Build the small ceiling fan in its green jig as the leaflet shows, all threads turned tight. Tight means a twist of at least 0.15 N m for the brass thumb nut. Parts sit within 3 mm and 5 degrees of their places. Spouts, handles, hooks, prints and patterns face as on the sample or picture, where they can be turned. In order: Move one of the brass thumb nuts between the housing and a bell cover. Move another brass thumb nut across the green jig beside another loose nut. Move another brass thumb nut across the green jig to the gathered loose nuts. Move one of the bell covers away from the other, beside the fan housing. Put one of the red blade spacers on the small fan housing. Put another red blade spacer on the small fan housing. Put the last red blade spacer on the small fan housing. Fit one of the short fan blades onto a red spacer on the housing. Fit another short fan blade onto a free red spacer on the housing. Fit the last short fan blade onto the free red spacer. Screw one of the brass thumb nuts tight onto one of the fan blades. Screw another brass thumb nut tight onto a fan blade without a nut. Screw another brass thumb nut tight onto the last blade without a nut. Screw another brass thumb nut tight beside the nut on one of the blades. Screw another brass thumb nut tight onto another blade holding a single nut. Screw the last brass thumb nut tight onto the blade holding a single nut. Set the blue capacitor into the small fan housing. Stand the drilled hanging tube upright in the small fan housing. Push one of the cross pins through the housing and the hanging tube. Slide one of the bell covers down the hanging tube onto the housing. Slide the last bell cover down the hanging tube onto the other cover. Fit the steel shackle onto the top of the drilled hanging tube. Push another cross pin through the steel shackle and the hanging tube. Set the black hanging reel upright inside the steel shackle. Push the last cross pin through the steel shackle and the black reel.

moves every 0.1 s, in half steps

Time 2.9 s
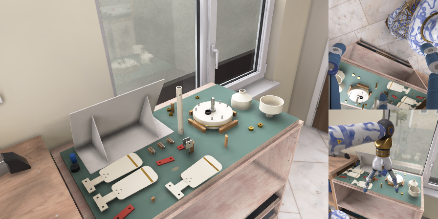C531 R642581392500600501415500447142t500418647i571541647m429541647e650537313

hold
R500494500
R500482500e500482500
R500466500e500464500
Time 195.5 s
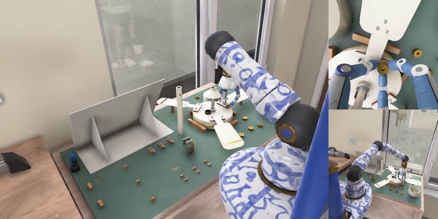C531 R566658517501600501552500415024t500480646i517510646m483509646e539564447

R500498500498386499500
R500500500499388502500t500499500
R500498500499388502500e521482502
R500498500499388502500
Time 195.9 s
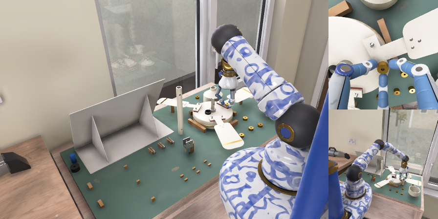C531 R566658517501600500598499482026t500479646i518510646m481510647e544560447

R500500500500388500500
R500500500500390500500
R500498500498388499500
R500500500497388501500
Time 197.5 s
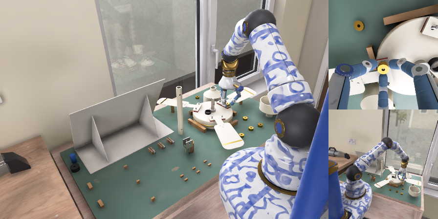C531 R566658517501600500400501501026t500479646i518510646m481511647e569551450

R500498500500386500500
R499500502500388500500
R500500500499388502500t500502501i499499501m503498500
R503500499499388502500t500504501i497498501m505497500
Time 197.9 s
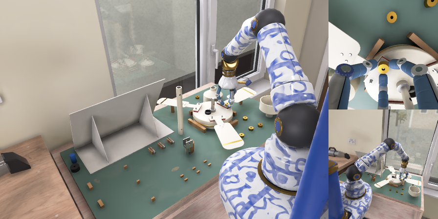C531 R566658518501600500432501427025t500480647i518510647m482510647e576551450

R503500499500396500500t500505500
R500500500500434500500t500506500i495497500m505498500
Rt500503498i496498498m505498497
Rt500507496i490495494m511494493
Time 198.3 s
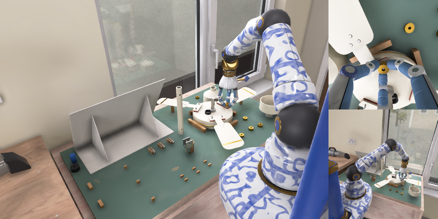C531 R566658518501600501466501406018t500483647i515508647m485508647e581552450

Rt500509495i489493493m513493492
R500498500500508500500
R500498500500546500500t500511495i487493493m515492492
R500498500501588498500i486493492m516492491e467494498
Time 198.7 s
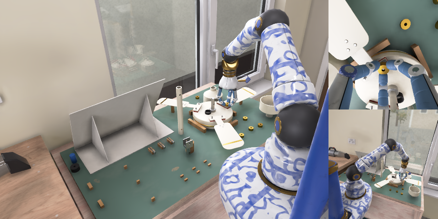C531 R566658518501600500445501417016t500485646i514507646m486508646e580552450

R498498499501608498500t500512494i484493491m517490490
R498498499500612500500t500513493i482492489m519488488
R500498500500614500500t500515492i480491488m520487487
R500498500501612498500i478491487m521486486
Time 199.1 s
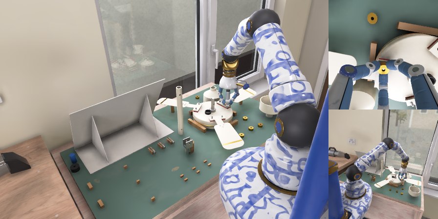C531 R566658517501600500401501484015t500485646i514506646m486508646e572551450

R498498499501610498500t500515492
R500498500501612498500
R500498500500612500500
R499498502502614501500
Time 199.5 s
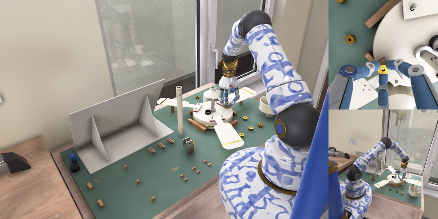C531 R566658517500600500421500562015t500485646i514506646m486508646e566551449

R500498500503614499500
R500498500501608498500
R499498502500588500500i478493487e468508498
R499498502500568500500
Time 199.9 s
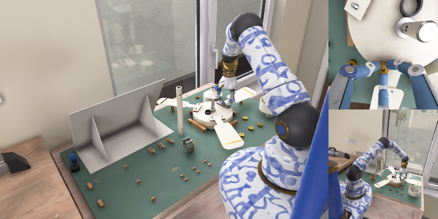C531 R566658517501600500481500598015t500485646i514506646m487508646e559552449

R500498500500558500500t500514493i480495489m518487488
R502498501501556498500t500516491i478494487m520485486
R502498501501556498500
R500498500500556500500i477494487
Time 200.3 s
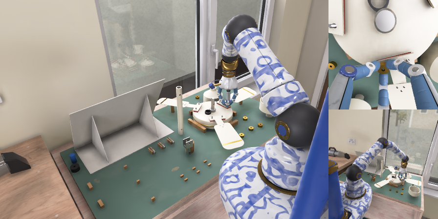C531 R566658517501600500518500598015t500485646i514506645m487508646e555554449

R502496501502556501500i477495487
R502496501502554501500
R500498500500540500500
R501498503500526500500i475497487m518482486
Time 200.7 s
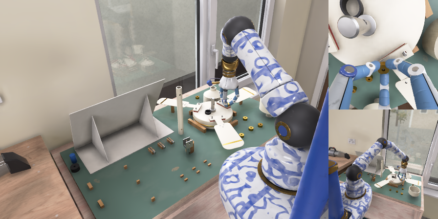C531 R566658517500600500554500584015t500485646i515505645m488510646e553554448

R502496501501520498500
R500496500501520498500
R500498500500520500500i474498487m516480486
R500498500500518500500
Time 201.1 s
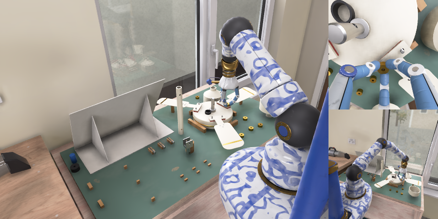C531 R566658517501600500565499576015t500485646i515505646m488510646e552555448

R502498501500518500500
R502498501500520500500i474499487m516479486
R502498501500520500500
R498500499500492500500i478494487m514479486
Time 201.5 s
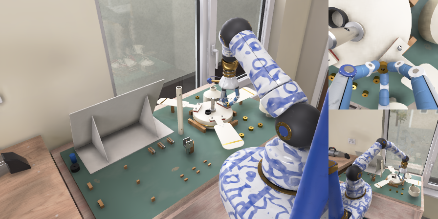C531 R566658518501600500573499568015t500484646i511510645m488509646e551555448

Ri480492487
hold
Ri482490488
hold
Rt500509496i491495495m509491494
Rt500501500i499500500m501500500
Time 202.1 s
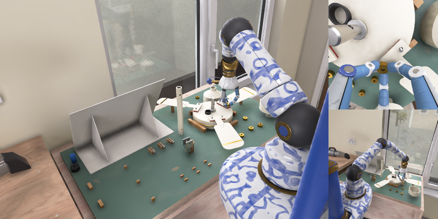C531 R566658518501600500568499573015t500484646i511511645m488509646e552555448

Rt500499500i500501500m499500500
Rt500498500i501501500m498500500
R500500500t500498499i501501499m498499499
Rt500497499i502501499m498500499
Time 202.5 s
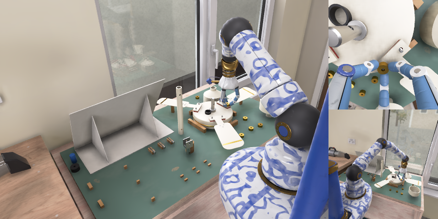C531 R566658518501600500568499573020t500482646i513512645m486511646e552555448

Rt500497500i503502500m497500500
Ri502501500m497500500
Rm498501500
Rt500499501i503499501m498501501
Rt500498500i504499501m498501500
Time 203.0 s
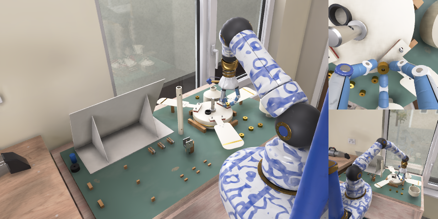C531 R566658517501600500569499573026t500479646i516512645m482511646e552555448

Rt500498500i504499501
Rt500499500m498500500
Ri502500501
hold
R500490500
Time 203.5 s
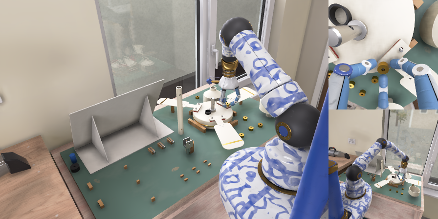C531 R566658517501600500569499573030t500477646i519512646m480512646e552555448

R500476500
R490468509502504501500
R473468524503514503500
R451476539504520506500
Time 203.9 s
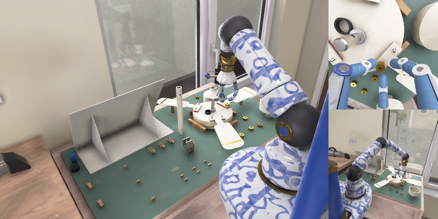C531 R562652521499600502573499568030t500477646i520512647m480512646e551554447

R431490550506524507500
R419502554508524507500
R413510552508522507500
R414514550508522507500
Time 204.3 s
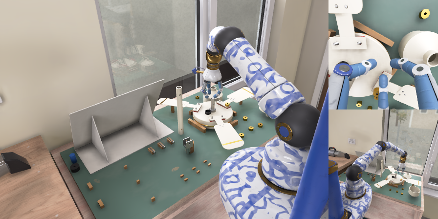C531 R547652531496600506583500556030t500477646i520512647m480512646e547562450

R415518546508522507500
R422520540508520507500
R430520535506518507500
R442520529506518507500
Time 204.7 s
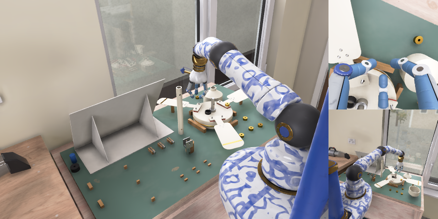C531 R529656540492599512591502542030t500477646i520512647m480512646e544575454

R453522520506516507500
R469522509504512506500
R484522498
R492516493
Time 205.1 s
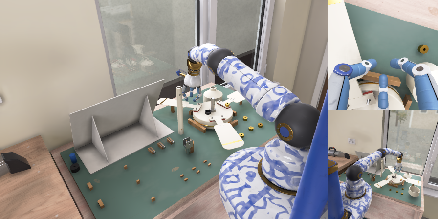C531 R523661542490598514593504535030t500477646i520512647m480512646e542581455

R495506491502500501500
R497500492
R498500493
R498500495
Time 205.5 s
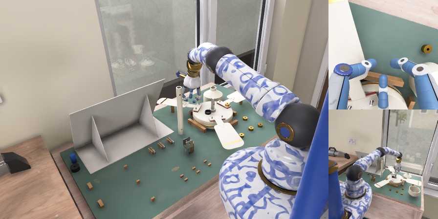C531 R522662540490598515593504535030t500477646i520512647m480512646e541579453

hold
R499498497
hold
hold
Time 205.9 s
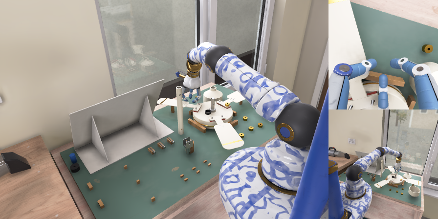C531 R522662540490598515593504535030t500477646i520512647m480512646e540578453

R500500500
hold
R501500498
R499500497
R497500497
R499500497
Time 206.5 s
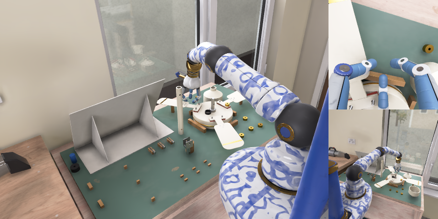C531 R522662539490598515593504535030t500478646i520512647m480512646e540578453

hold
Rt500499501
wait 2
R499500497
Rt500498500
R499500497
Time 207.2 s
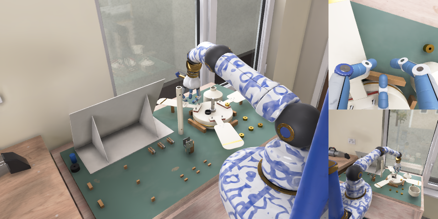C531 R521662539490598515593504535030t500477647i520512647m480512646e540577453

hold
hold
R502484505
R509470510500498500500
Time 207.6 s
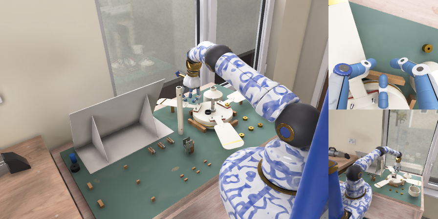C531 R522661539490598515593504535031t500476647i520512647m480512646e540577453

R526464504499492497500
R546466492498484495500t500501500
R569470478498478495500
R586476467498478495500
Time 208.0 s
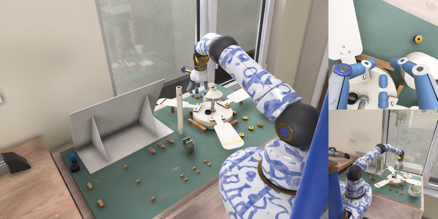C531 R533653537491599513588502547030t500477647i520512647m480512646e543570452

R593482459496478494500e520438482
R593486455496478494500t500499500i501500500e522446483
R592492450496478494500e526448482
R594494447496478494500e533450483
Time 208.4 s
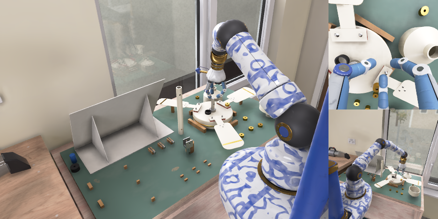C531 R551651528493599510581500559031t500476647i520512647m480512646e548557448

R591498443496478494500e532454485
R588502440496478494500m499501500e532458485
R583506436495478496500e533462483
R582510433495478496500
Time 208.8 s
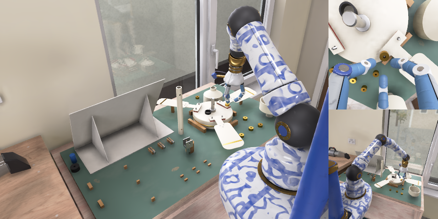C531 R569651515495600507570499571032t500476647i521512647m480512646e556547444

R580512433496478494500
R579514434496478494500t500499500i501500500m499500500
R574516437495478496500
R571518440495478496500
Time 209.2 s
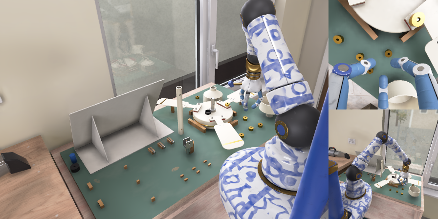C531 R588655500497600504555498583033t500475647i521512647m479512646e564541441

R562520447498480495500
R552522454498480495500
R539526466495482496500
R526528478496486499500
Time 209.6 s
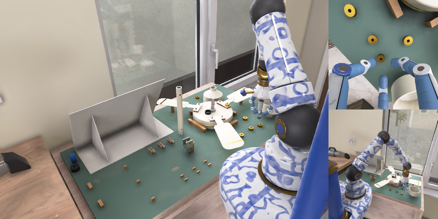C531 R598660491500600501543499590034t500475647i521512647m478512646e570539440

R513530490
R504524495
R500514500
hold
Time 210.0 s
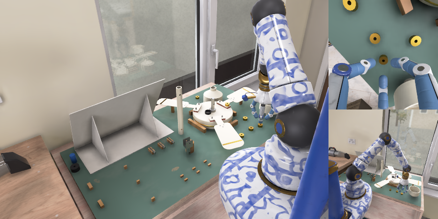C531 R599665490500600501542499591034t500475647i521512647m478512646e572541443

hold
hold
R500512500
R500524500499498497500
R502532501
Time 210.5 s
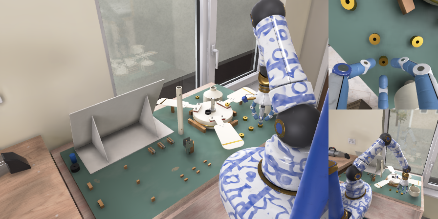C531 R599667490501600501541499591034t500475647i521512647m478512646e572543444

R500534500500500500500
R500526500
R500518500
R500510500
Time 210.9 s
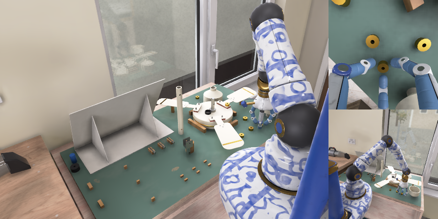C531 R599673490501600500541499591034t500475647i521512647m478512646e573546447

hold
hold
Rt500503500i497499500m502499500
Rt500509500i495498500m507496500
Rt500511500m509495500
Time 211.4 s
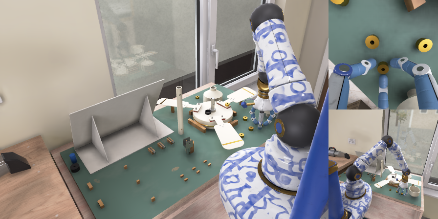C531 R600673490501600501541499591031t500476647i520512647m479512646e573547447

Rt500505500i495497500m504498500
Rt500504500i495497500m504498500
Rt500500499i495497500m500500499
Rt500505498i495497497m506496497
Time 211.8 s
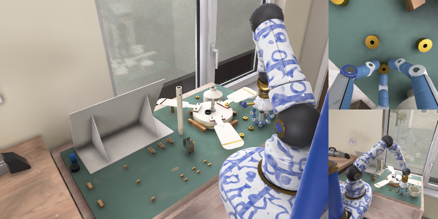C531 R600673490501600501541499591019t500484647i516509647m485509647e573547447

Rt500509496i491495494m511493494
Rt500511495i489494493m513493493
Rt500508496i492495495m510495495
Ri491495496
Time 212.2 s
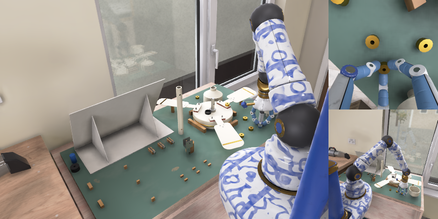C531 R600674490501600501541499591016t500486646i515509646m486508646e573547447

Rm509494496
Ri490494495
R500496500i489494494m509493495
R500482500t500508497m510493495
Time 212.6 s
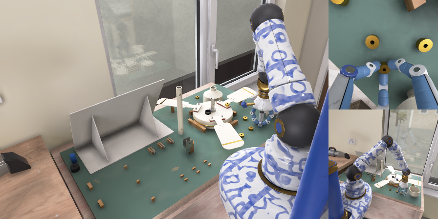C531 R600673490501600501541499591016t500486646i516509646m486508646e573547447

R497468501500498500500
R487460506500490500500t500509496m511494494
R473460515500480500500
R454460529500472500500m511493494
